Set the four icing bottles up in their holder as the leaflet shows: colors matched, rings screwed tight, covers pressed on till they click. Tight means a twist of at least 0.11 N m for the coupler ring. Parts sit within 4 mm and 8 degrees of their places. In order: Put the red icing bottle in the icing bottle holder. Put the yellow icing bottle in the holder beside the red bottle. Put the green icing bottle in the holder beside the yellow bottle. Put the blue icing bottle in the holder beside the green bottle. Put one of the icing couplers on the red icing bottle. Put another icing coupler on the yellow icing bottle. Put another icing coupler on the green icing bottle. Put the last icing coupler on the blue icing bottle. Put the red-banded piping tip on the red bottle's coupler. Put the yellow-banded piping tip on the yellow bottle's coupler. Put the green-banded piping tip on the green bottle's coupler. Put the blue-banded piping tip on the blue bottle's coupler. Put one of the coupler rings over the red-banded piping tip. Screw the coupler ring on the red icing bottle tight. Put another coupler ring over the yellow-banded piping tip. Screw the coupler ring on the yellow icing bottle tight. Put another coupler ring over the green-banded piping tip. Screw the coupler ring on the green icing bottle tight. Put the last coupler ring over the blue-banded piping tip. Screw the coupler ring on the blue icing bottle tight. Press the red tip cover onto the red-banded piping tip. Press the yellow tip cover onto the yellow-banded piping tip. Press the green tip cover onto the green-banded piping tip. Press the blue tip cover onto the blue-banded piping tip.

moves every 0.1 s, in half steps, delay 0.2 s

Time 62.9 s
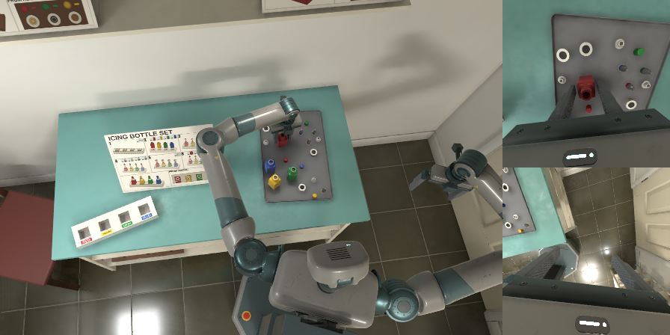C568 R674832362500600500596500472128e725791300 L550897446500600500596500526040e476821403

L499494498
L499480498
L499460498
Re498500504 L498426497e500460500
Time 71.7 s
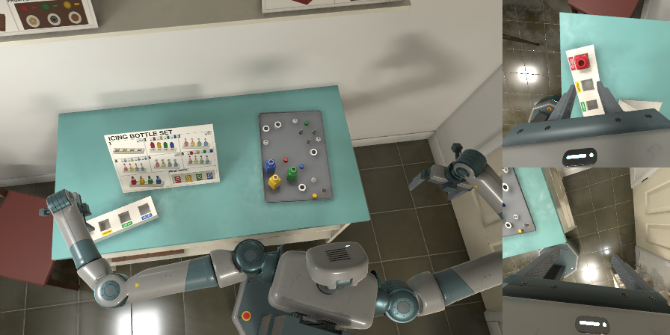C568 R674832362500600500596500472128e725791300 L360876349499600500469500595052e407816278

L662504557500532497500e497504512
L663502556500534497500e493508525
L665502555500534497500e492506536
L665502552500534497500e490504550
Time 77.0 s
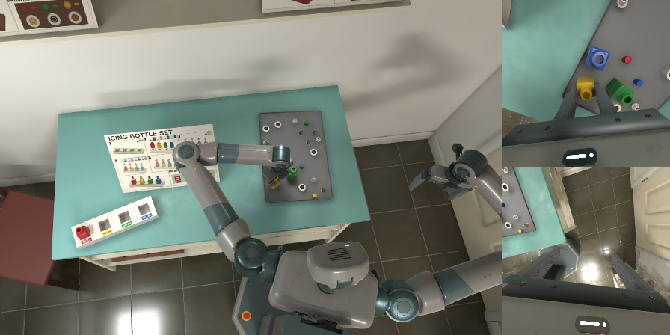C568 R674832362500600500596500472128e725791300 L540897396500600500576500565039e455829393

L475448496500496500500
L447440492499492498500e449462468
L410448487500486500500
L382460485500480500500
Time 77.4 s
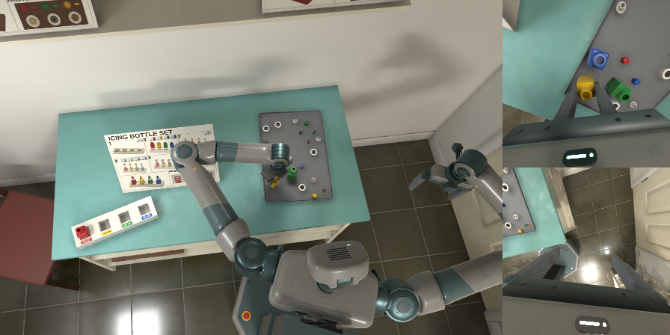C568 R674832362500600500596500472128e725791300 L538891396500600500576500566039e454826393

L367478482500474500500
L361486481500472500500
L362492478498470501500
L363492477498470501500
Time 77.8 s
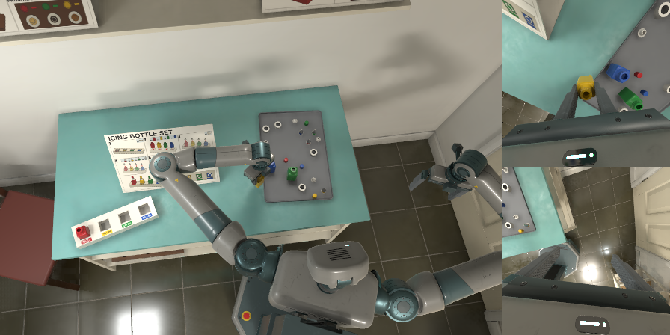C568 R674832362500600500596500472128e725791300 L519885394501600500567499574039e437821380

L364492474498470501500
L364494474501470502500
L363494472501470502500
L363492472501470502500
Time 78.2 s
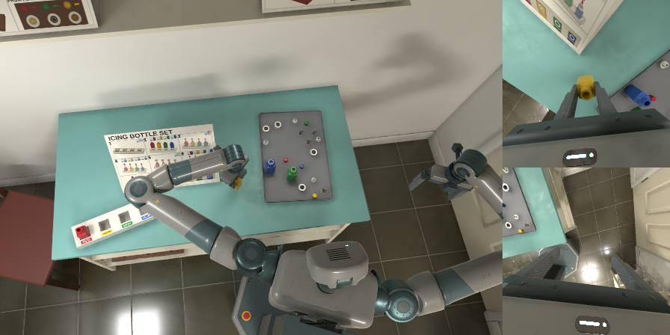C568 R674832362500600500596500472128e725791300 L495884390501600500553500585039e419820358

L363492470498470501500
Re500500503 L365492468498470501500e463492366
L365494466500470503500e471498370
L367492464501470502500
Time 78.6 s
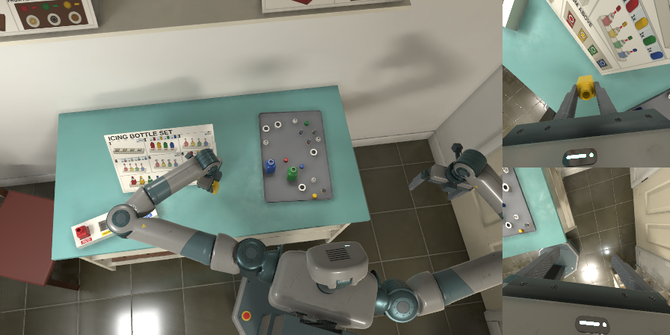C568 R674832362500600500596500472128e725791300 L472883386501600500537500593039e408818333

L365492463501470502500
L367492462500470500500
L367492462500470503500
L367492459500470503500e502498409
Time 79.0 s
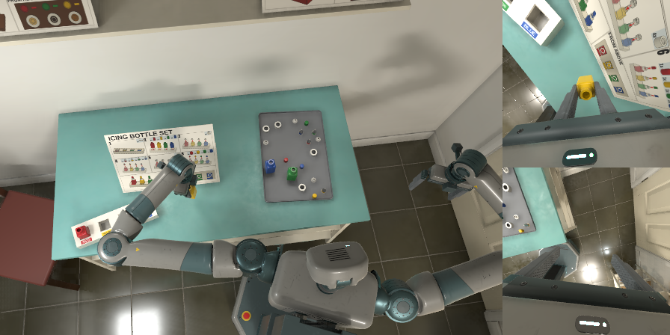C568 R674832362500600500596500472128e725791300 L449883380501600500520500598039e404817310

L366492457500470503500
L368492456501470502500
L369492455501470502500
L369492455500470503500e508498444
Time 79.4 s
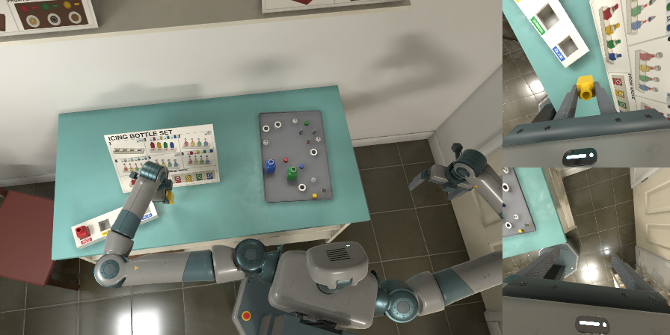C568 R674832362500600500596500472128e725791300 L423882373501600500500500600039e404816290

L370492452500470503500e508502454
L369492450498470501500
L370492449500470500500
L371492446501470502500e505496476
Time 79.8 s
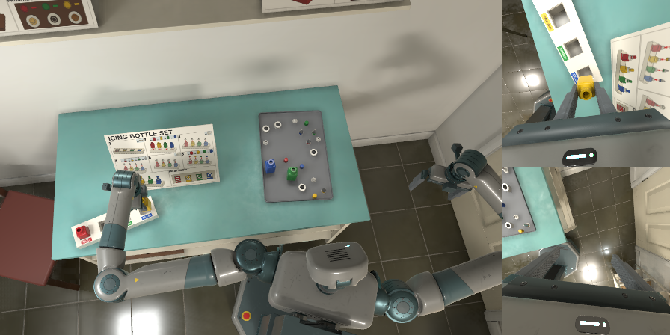C568 R674832362500600500596500472128e725791300 L404881366501600500485500599039e406816282

L372492448500472503500e504498485
L374494447500474503500e503500488
L383498450500480503500e500500500
L398502453500486503500e500502500
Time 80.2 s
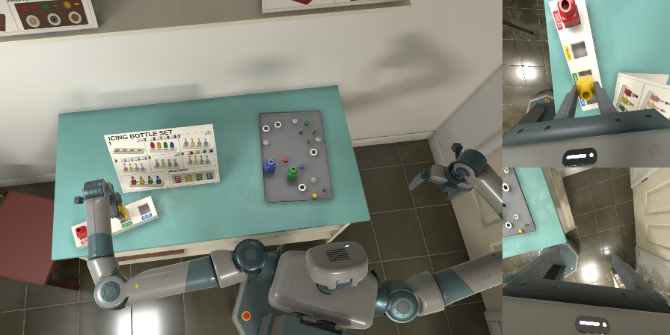C568 R674832362500600500596500472128e725791300 L381880358501600500468500595039e407815277

L427510465
L455514479
L478514491
hold
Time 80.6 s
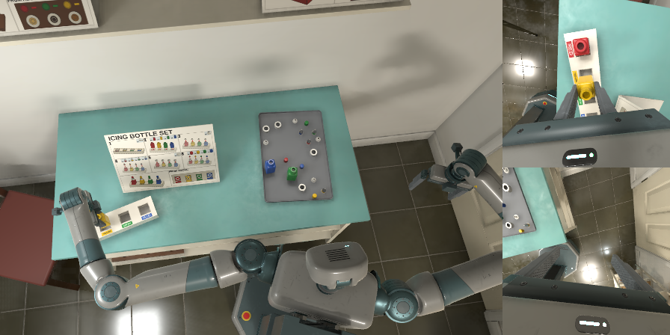C568 R673832362500600500596500472128e725791300 L364882350501600500460501592039e407816277

L499498498
hold
hold
hold
hold
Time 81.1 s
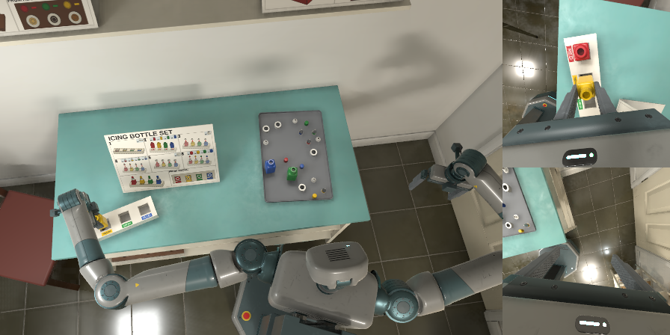C568 R674832362500600500596500472128e725791300 L363883350500600500461500592039e407816277

L503496498
hold
L505496496
hold
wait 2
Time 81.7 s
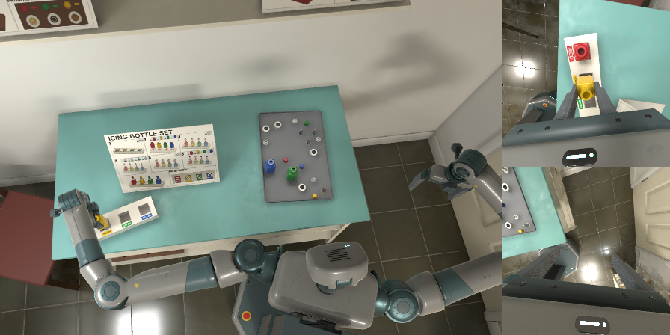C568 R674832362500600500596500472128e725791300 L363883350500600500461500592039e407816277

L500508500
L500518500
L500526500
L502526499
L502528499
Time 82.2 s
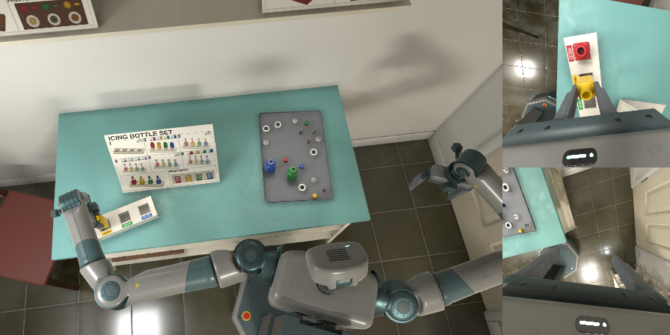C568 R674832362500600500596500472128e725791300 L363884350500600500461500592039e407816277

L502530499
L500530497
L500530497e502516499
L500524497
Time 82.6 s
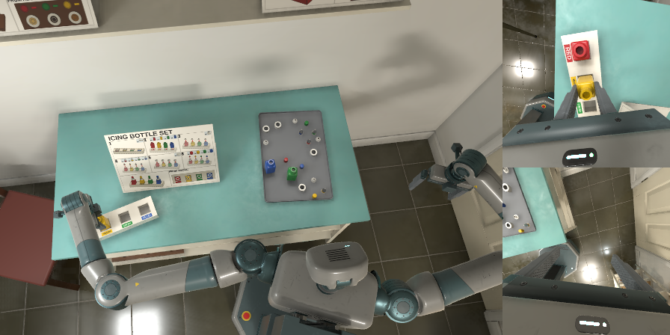C568 R674832362500600500596500472128e725791300 L363891350500600500461501592039e407818278

L500520497
L502510499
hold
hold
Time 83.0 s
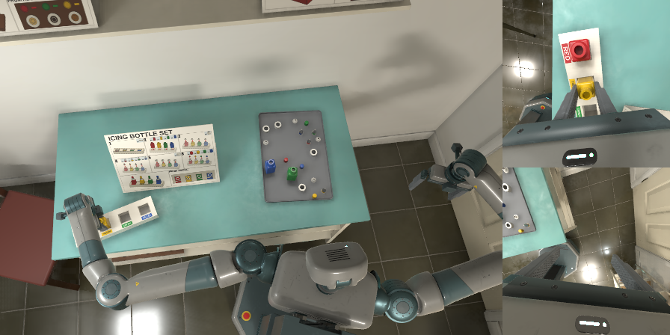C568 R674832362500600500596500472128e725791300 L363895350500600500461500592039e407820278

hold
L502502499500502500513
hold
hold
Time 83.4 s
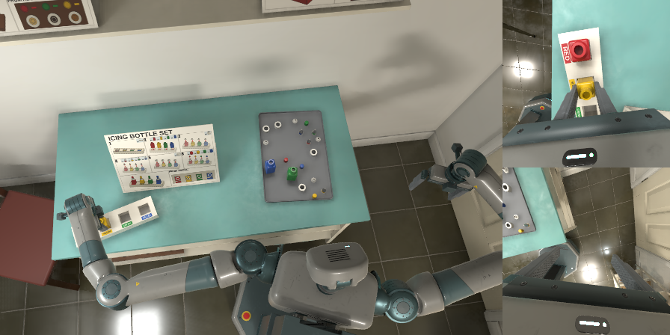C568 R674832362500600500596500472128e725791300 L363895350500600500461500592039e407820278

hold
L502494496
L502480496
L502460496
L502430499
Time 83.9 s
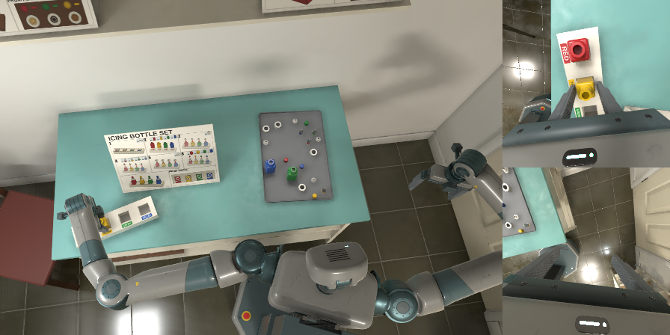C568 R674832362500600500596500472128e725791300 L363896350500600500461500592052e407820278

L507410500e500476500
L529410506500504500500e502478493
L561424515500510500503e503484490
L599448526500522500500e503490488
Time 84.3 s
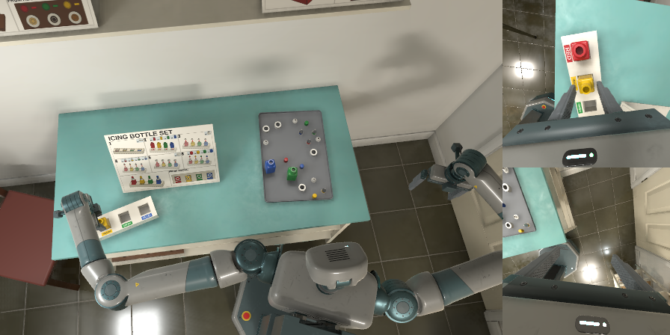C568 R674832362500600500596500472128e725791300 L363886350500600500461500592052e407816277

L628470535499534498500
L646488539500542497500
L651496540500546497500e499500506
L653500539500548497500e496504518
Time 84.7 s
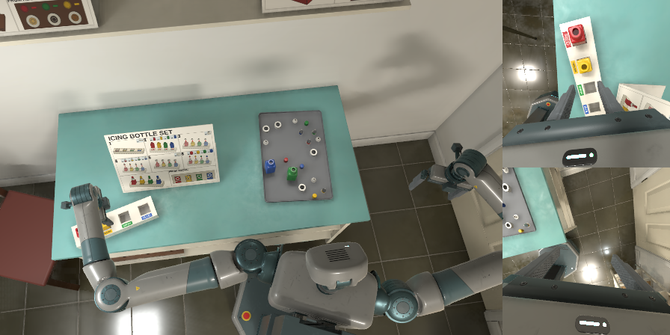C568 R674832362500600500596500472128e725791300 L377876354499600500471500596055e407814275

L651502540500548497500e493506530
L651500540500548497500e490504537
L651502540500550497500e488504551
L653502539500550497500e488504568
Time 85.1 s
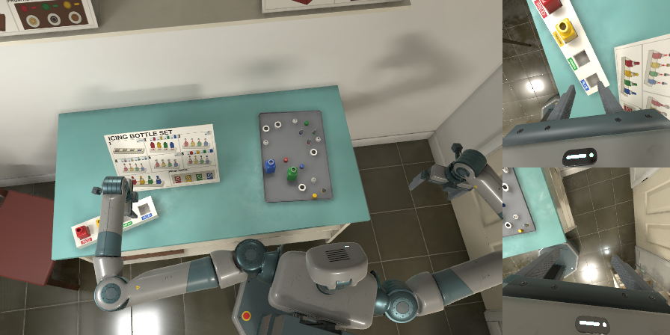C568 R674832362500600500596500472128e725792300 L402876361499600500498500600055e407814277

L654502540500550497500e487506584
L651502540500548497500e489510596
L651502540500550497500
L651502540499550498500
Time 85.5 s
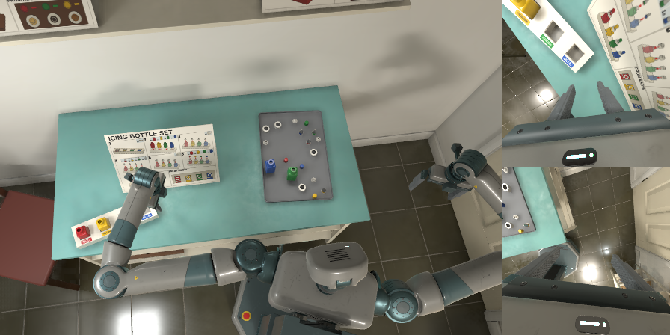C568 R674832362500600500596500472128e725792300 L428877368499600500527500596055e405815287

L653502541499550498500
L653500541500548497500
L651502540500548497500
L650502538500548497500
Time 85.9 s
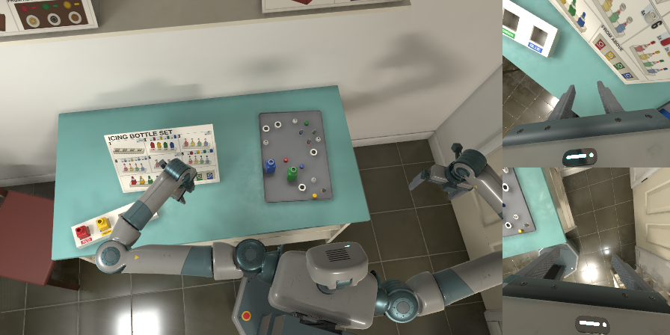C568 R674832362500600500596500472128e725791300 L453877375499600500553501585055e404815307

L650502538500550497500
L651500540500548497500
L651500540502548499500e579514678
Re500498500 L650500538500548500500e593510673
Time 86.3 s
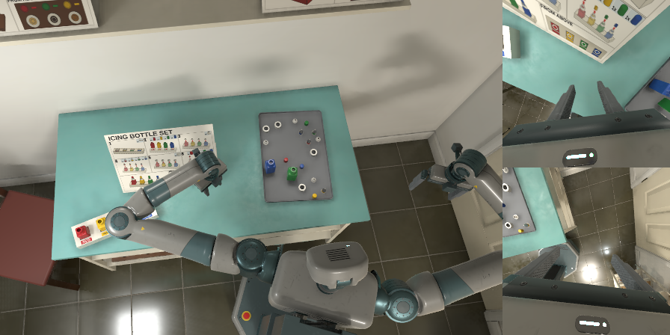C568 R674832362500600500596500472128e725791300 L478878383500600500575500566055e409817335

L649500539500548500500e607508665
L649502539499548498500e615508652
L649500539500548497500e628508639
L649502539502548499500e628508626
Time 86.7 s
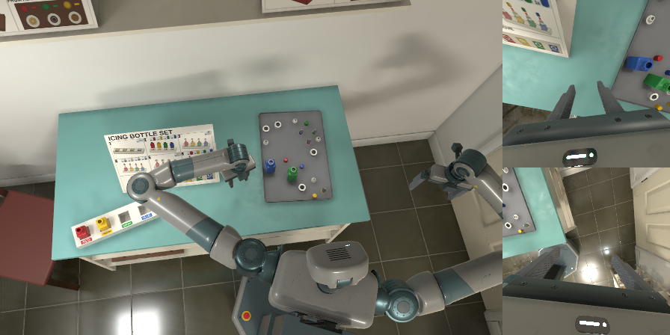C568 R674832362500600500596500472128e725791300 L504878390499600500591501542055e424819365

L650502538502548499500e634508614
Re501508504 L650502538502546499500e643508606
L650502538502542499500e644506590
L636506536502532499500
